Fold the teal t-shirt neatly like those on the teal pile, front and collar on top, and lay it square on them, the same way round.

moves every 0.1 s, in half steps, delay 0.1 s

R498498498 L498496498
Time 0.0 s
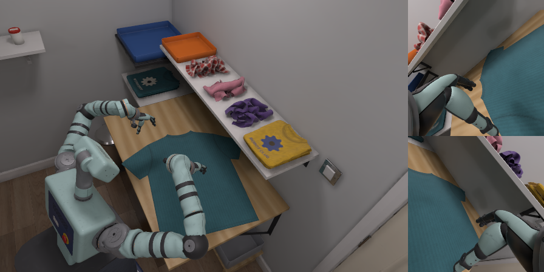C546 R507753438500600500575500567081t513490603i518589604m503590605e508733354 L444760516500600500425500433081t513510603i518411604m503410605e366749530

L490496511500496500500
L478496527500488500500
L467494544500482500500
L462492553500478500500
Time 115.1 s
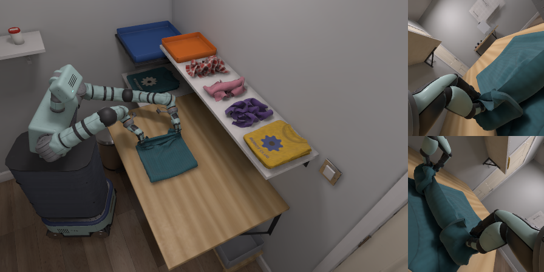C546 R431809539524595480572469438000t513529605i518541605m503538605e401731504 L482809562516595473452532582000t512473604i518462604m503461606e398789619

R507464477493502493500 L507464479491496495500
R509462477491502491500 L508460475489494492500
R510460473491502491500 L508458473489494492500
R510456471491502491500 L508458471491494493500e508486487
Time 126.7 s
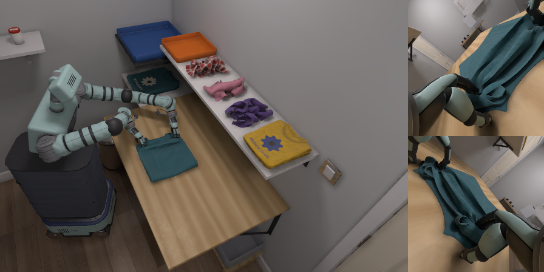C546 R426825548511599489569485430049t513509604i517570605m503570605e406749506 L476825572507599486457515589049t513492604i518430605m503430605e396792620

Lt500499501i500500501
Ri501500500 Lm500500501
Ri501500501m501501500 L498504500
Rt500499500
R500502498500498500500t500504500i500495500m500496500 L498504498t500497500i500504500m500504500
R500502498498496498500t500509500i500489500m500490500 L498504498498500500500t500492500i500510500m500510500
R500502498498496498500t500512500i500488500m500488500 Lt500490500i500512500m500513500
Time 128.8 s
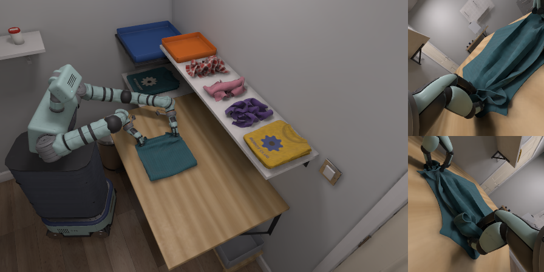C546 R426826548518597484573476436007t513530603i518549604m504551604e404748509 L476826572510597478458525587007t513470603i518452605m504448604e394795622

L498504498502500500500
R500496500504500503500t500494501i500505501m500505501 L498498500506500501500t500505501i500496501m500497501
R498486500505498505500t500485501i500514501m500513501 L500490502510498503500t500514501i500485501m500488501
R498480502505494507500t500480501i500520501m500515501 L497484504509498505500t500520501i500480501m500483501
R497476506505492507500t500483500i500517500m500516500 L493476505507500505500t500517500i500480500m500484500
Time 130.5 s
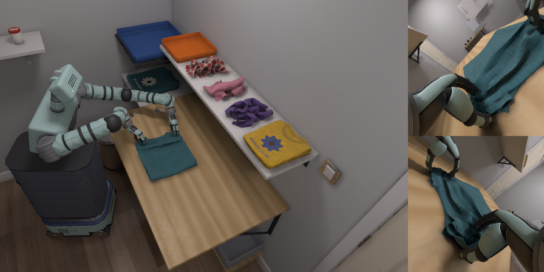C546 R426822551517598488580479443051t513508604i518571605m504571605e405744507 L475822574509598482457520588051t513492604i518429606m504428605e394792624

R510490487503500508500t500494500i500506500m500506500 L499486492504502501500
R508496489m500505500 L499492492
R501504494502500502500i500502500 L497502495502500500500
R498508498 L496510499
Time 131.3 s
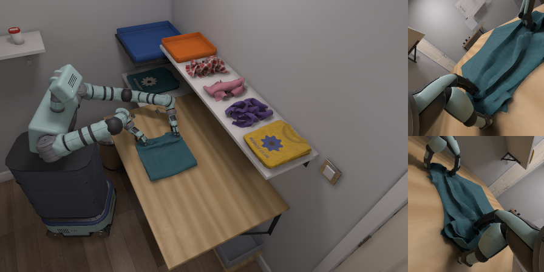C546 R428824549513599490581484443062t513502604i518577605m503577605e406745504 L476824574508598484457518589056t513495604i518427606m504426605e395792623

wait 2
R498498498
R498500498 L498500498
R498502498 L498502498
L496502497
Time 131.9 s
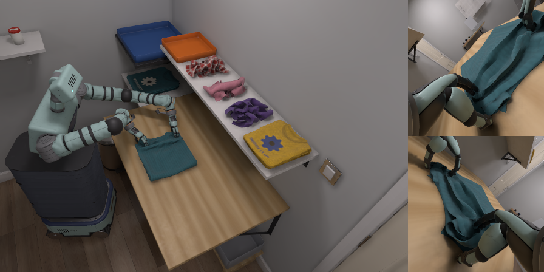C546 R428825549513599490581484443063t513502604i518577605m503577605e406746504 L476825574508598484458518589056t513495604i518427606m504426605e395793623

R500500498
L498500498
R498500498 L498502498
R498502498
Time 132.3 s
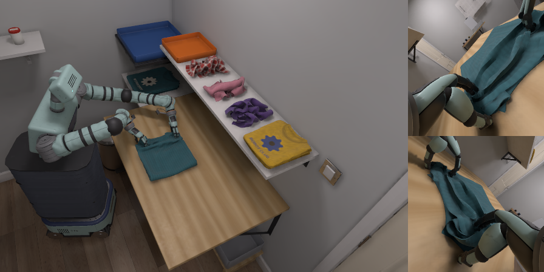C546 R428825549513599490581484443063t513502604i518577605m503577605e406747504 L476825573508598484458518589056t513495604i518427606m504426605e395793622

hold
R500502498 L498504498i500499500m499500500
Lt501500501
Ri501499500 Li500499499
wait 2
R501502496498500498500t500505500i500495500m500495500 L500504498498500500500t501497500i500505500m500505500
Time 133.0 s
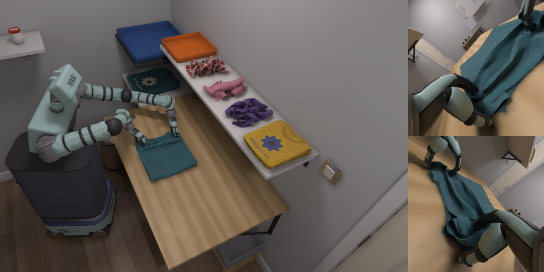C546 R428825549513599490581484443062t513502604i518577605m503577605e406747504 L475825573508598484458518589056t512495605i518426605m503426605e395793622

R505502495497500495500m500490500 L501504496496500499500i500507501
R509502493495500493500i500495500m500495500 L501504494494500497500m501505500
R509502491495500491500t500506500i500495500m500495500 L503504494492500497500t500496500m501504500
R507504493495500491500t500506500i500495500m500497500 L503504494
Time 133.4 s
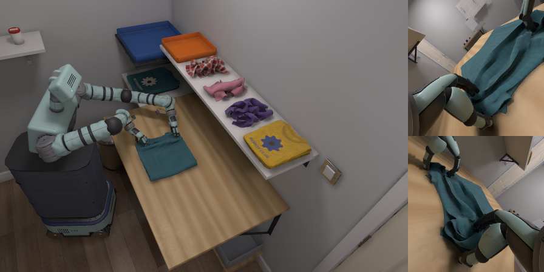C546 R429825549516598489580481443056t512502604i518572605m503570605e406746505 L476825573509598482458520588053t513497604i517432606m503431605e395793622

R505504495t500507500i500496500
R505504495
Rt500507501 L501504496t500494500
Rt501503501
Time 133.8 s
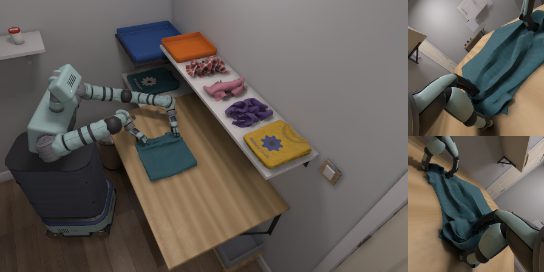C546 R430825548518598487580478444050t512505604i518568605m504567605e406746506 L476825573509598481458521588051t513497604i517433606m504433605e395793621

Rt501513500i500493499m500496499
Rt502524497i499486498m500493498 Lt500494500
Rt503533493i499481496m500490498 Lt500494500
Rt502524494i499485497m500490499 Lt500497500i500501500
Rt500508498i500493499 Lt500489500i500507499m500503499
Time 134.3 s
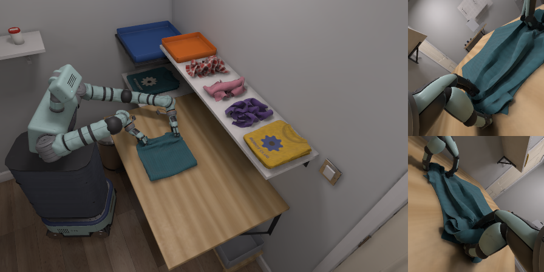C546 R430826548518597487579477444014t514530601i517553603m504559603e406746506 L476825573509598481458521588048t513494604i517433606m504433605e395793621

Rt499497502i500498501m500496501 Lt501479498i500514498m500507499
Rt499495503m500497501 Lt501474496i500516496m500509498
R498498498t499495502i500500501 Lt501483497i500511498m500508499
Ri500500501m500497500 L496498497498500498500t500494499m500506500
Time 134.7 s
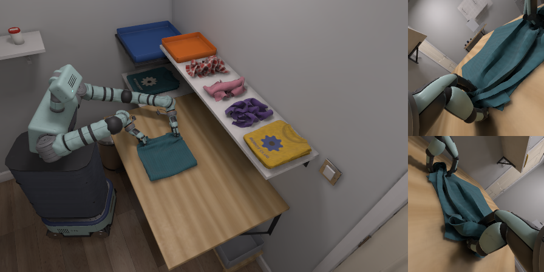C546 R430825548519597487579477444011t514529602i517551604m504555604e405746506 L477826572509598481458521588023t514478603i518445604m504439604e395794621

Rt500498501 Lt499503501i500501501
Rt500498501m500498500 Lt499504502i500500501m500503501
Lt499504501
Rm500498500 L498498498
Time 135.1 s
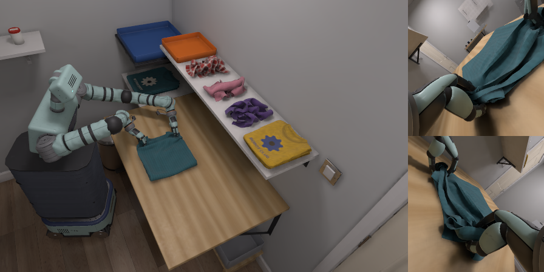C546 R430825548519597487579477444014t513525604i517550605m504553605e405746506 L476825572510597480458523588015t513474603i518449604m504444604e395794622

Li500500501m500503500
Lt500501501m499502500
Rt500499500i501501501m500499500 Lt500501501i500499501
R501500496500500498500t500498500i501504501m500502500 L499498496496500499500t500502500i500496500m500498500
R505500495499500496500t500495500i501508501m500506500 L501498492494498497500t500503500i500493500m500495500
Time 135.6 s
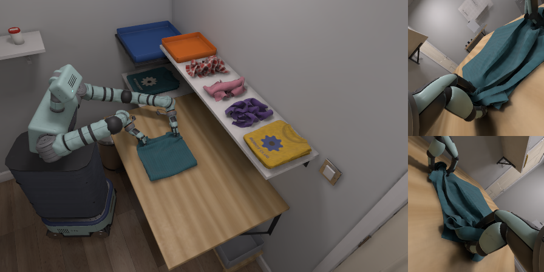C546 R430825548519597487579477444015t513524604i517550605m504553605e405746506 L476825572510597479458523588018t513478604i517449605m503446605e395794622

R505498493497500495500t500494500i500510500m500508500 L501498490494498497500t500504500i500491500m500493500
R505498493496500497500i500509500m500507500 L501498490494500497500i500492501
R503500496498500498500i500507500m500505500 Lt500503501m500495501
Rt499498500i500505500m500502500 L499502496i500498500m500498500
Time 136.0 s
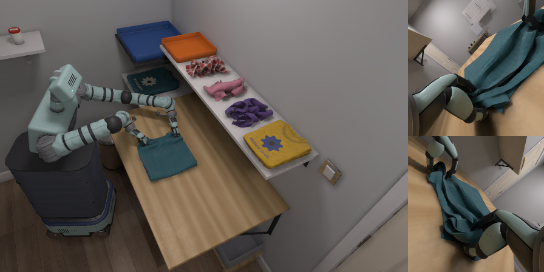C546 R431825547522596484579473444029t513519604i518560605m504561605e405746507 L477825571512596475458528586030t512482604i517439606m503439605e394796621

hold
Rt499497501 Lm500501500
Rm500499500 Lt501502500
R501500496t499500500
Rt500507499i500495500m500497500 Lt501496500i500503500m500503500
R503502496498500498500t501518495i500488498m500494498 L501502494498500500500i500504500m500505500
R505500495t502527490i499482495m500491497 L501502492i500504500m500505500
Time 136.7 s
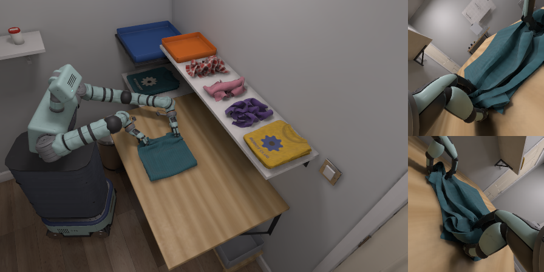C546 R431825547522596485579473444029t513520604i518562605m504560605e405746507 L477825571512596475458528587029t512482604i517439605m503440605e394795621

R505498495497500495500t503524490i499483495m500490497 L501502492496500497500t500496500i500504500m500504500
R503500494t502516493 L499500494t500493498i500504499m500502499
Rt502514494i500489496m500493498 Lt501482494i500511497m500506498
Rt502514495i500489497 L499500496t503475491i500515495m500508497
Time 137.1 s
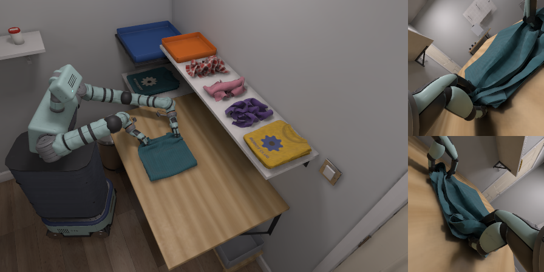C546 R432826546524595482578470445005t514535601i517552603m503554604e405746508 L478826570513596473458530586017t513475604i517445605m503445605e394796620

Rt501511496i500491498m500494499 Lt502482493i500512496
Rt501507498i500493498m500495499 Lt501489497i499508498
Rt500504500i500495499m500496500 Lt500494498i499505499m500503500
Rt500501501i500497500m501497500 Lt500498499i499503499m500502500
Rt499500500i500499500 Lt500499500i500503499
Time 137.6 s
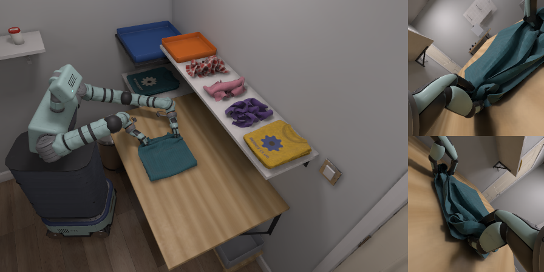C546 R432826546524595482578470445006t514533603i518551604m503552605e405746508 L478826569513595473458530586005t514467602i517450604m503449604e394796620

Rt499500500 Lt500500501i500501500m500501500
Rt499500500m500498500 Lt500502501
Rt499499500i500500501 Lt499502501i500499501m500500501
Rt499499501i500501501 Lt499502501
Rm500499500 Lt499502501
Rt500499500
R500500498 Lm500501500
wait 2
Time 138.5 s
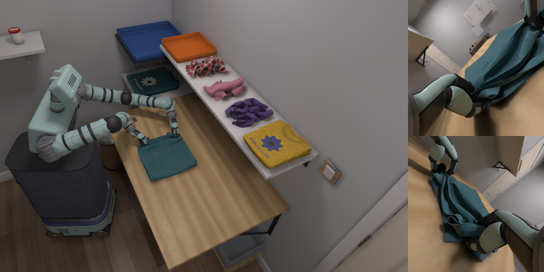C546 R432826546524595482578470445011t513529604i518551605m504552605e405746508 L478825569513595473458530586008t513470604i517449605m503449605e394796620

hold
Rt500503500i499500500m500498500 Lt499500500i500501500
Rt500511497i500495498m500495498 Lt500492497i500506498m501504499
Rt502520493i499488496m500492497 Lt502482492i500512495m501507497
R498498498t503526487i499483493m500490495 L498502498t503475488i499517493m501510496
Li499516493m500509496
Rm501490496
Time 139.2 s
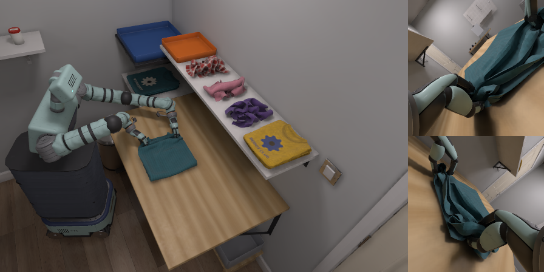C546 R433826546524595482578470445005t513533603i517550605m503551605e405746508 L478826569513595473458530586003t514467603i517451604m504451604e394796620

Rt504524488 L498500500500500500500t503477488i501516493m500508496
hold
Ri501483493m500490496 Lt503477488m500509496
Rt504525488 L498502498
Rt504525487m500489495 Li501517493
R500498500 Lt504476488
L498500500
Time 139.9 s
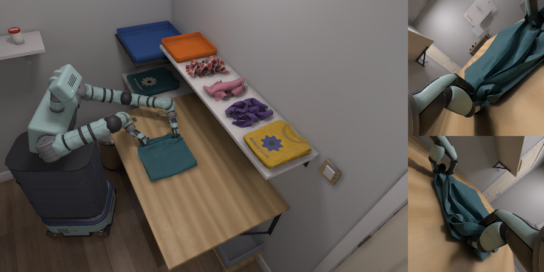C546 R432825546524595482578470445004t512533603i516550605m503550605e405746508 L478826569513595473459530586002t513466603i515451604m502452604e394796620

hold
hold
R498498498
L498502498
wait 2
R501488496 L500490498
R501476494 L501478496
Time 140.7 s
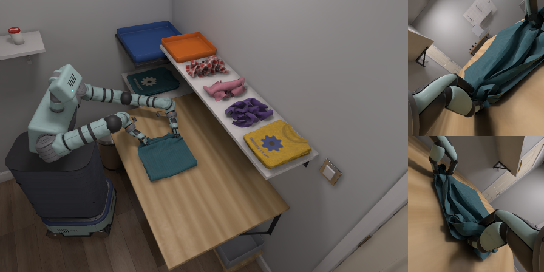C546 R432825546524595482578470445004t512533603i516550605m503550605e405746508 L478826569513595473459530586002t513466603i515451605m502452604e394796620

R501472494 L499470494i501518492
R499470496 L499468494
R499468496 L499468496m502509496
R499470494 L499468496t502475487
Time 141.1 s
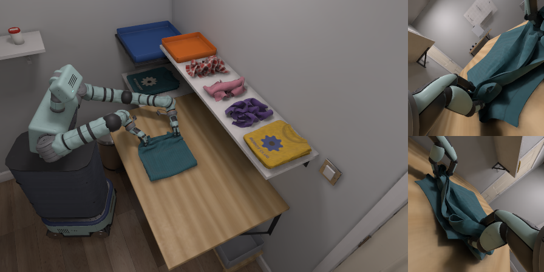C546 R433819545524596483578470445004t512533603i516550605m503549605e404740506 L478820569513595473458530586002t515467603i522453605m503452604e395793621

R499470494 L499470496i494516493
R501472496 L499470494
R501470496 L499470494
R499472496 L499472496
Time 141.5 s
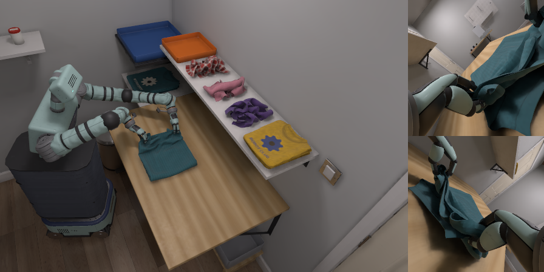C546 R433814545524595483578470445004t512533603i516550605m503549605e403737504 L479815568513595473458530586002t516467603i523453605m505452605e396791621

R499482496 L499482496
L496492497
hold
hold
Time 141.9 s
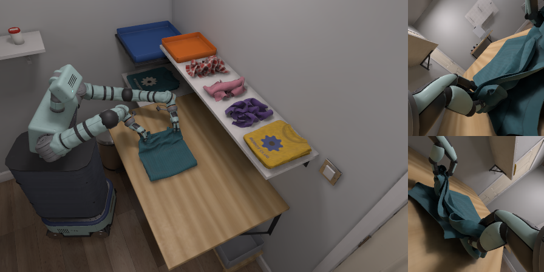C546 R433811544524595483578470445004t512533603i516550605m503549605e403734503 L479811568513595473458530586002t516467603i524453605m505452605e397790621

hold
hold
L498496498
hold
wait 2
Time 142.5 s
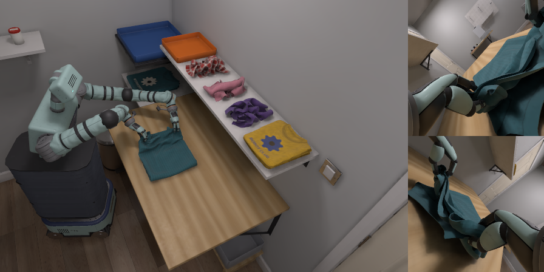C546 R433811544524595483578470445004t512533603i516550605m503549605e403734503 L479811568513595473458530586002t516467603i524453605m505452605e397790621

R498502500 L497504495502496500500
R498506500 L497512492506492503500
R498508498 L499516490507490505500
R498510498 L500520488509488505500
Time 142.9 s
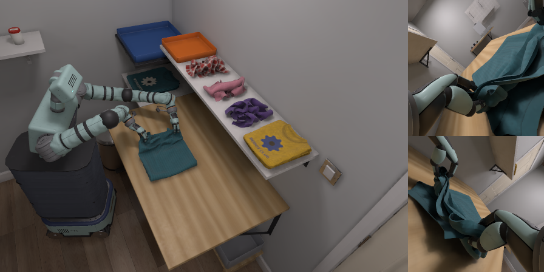C546 R433812545524595482578470445004t512533603i516550605m503549605e403735504 L479814567512596476455527585002t516467603i524453605m505452605e397790621

R496514499 L500522488509486505500
R496514499 L500522488509486505500
R498512500 L498522488509486505500t501474487m499510496
R498512500 L498522488509486505500
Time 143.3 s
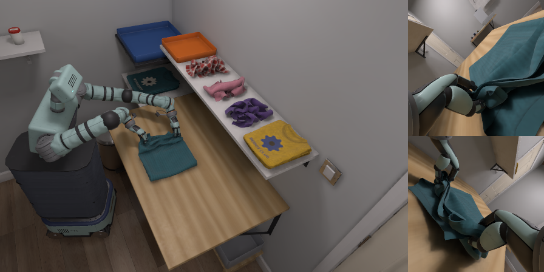C546 R433815545524595482578470445004t512533603i516550605m503549605e403737505 L479819565510598484445519581002t516467603i524453605m505452605e397791619

R498510500 L499518490507488505500
R498508498 L499514492508492503500m500510495
L499506494
Rt504526487 Lt502473486
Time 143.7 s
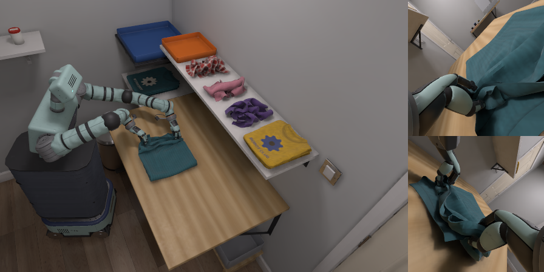C546 R433818545524595483578470445004t512533603i516550605m503549605e404739506 L479823563508599490438513578001t515467604i524454605m503453605e398791618

R498498500 Li493516492
L498500500
Lt502474487
Ri501482492 L498498500504500503500t502485494i498507497m501501499
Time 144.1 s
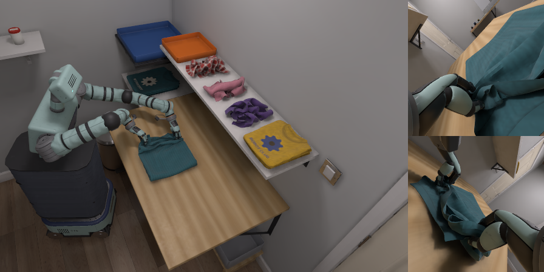C546 R433818545524595483578470445004t512533603i516550605m503549605e404740506 L479824563508599490438513578001t512467603i518452605m502454605e398791618

L496498501505498505500t501509501i500489501m501485501
L495498503505498505500t500527502i500480501m501474501
L493498503504500503500t500531501i500475500m501476500
L493498503504502503500t500527499i500477498m501481498
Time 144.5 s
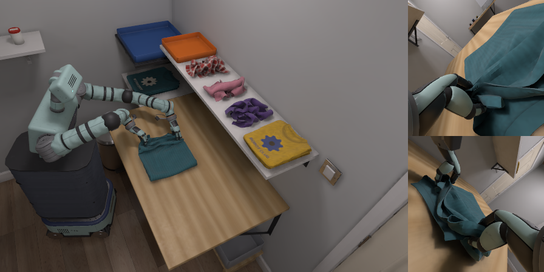C546 R433818545524595483578470445004t512533604i516550605m503549605e404740506 L479824564505600494437508578040t513486605i518435606m503432606e398790617

L493496503504500503500t500510499i500483497m500488498
L493496503504500503500t500502500i500489498m500492499
L493496503m500499501
L493496503t500495500i500507501m500503501
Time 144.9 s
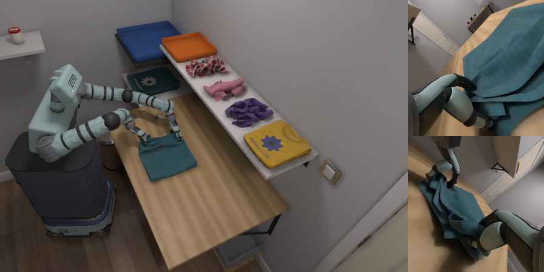C546 R433818545524595483578470445004t512533604i516550605m503549605e404739506 L478824565503600496438505578064t513497605i518419604m504421604e398789618

L493496503502500502500t500488500i500515502m500507501
L493496503t501479498i500521501m500509500
L493496503t501481497i500517499m500509499
L492496503t501489498i500511499m500508499
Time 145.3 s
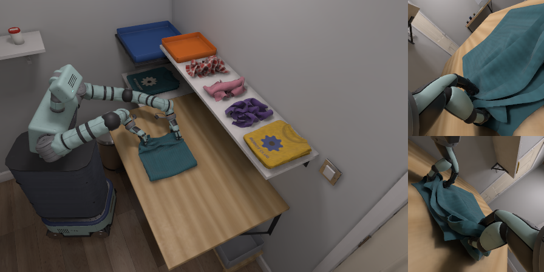C546 R433818545524595483578470445004t512533604i516550605m503549605e404739506 L477824566502600497438504578038t513482604i518435605m504429605e398789619

L492498503502500500500i500506499m500508499
L493498505t500501501m500506500
L493496505t499503501i500501500
Lt499503501i500500501m500502501
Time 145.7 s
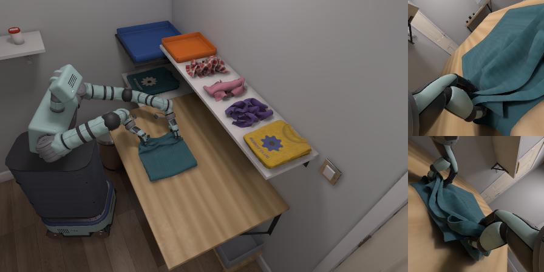C546 R433818545524595483578470445004t512533604i516550605m503549605e404739506 L476824568502600497438503578024t514477603i517443604m504437604e397789621

L496496501t499503501m500502501
hold
L496496499
Lm500502500
